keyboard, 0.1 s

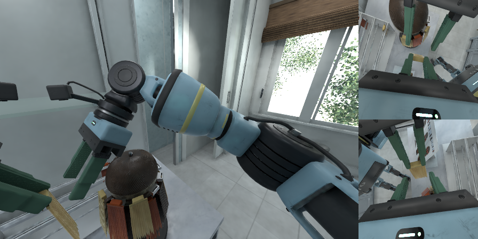R -189 180 165, -42 78 -47, -74 0 67, 55. L -218 174 133, 32 88 35, 74 0 -67, 27. Base. Camera 592, 0 34 94, 100 0 0

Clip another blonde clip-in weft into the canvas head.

R> a1 f2 s1 L> x12
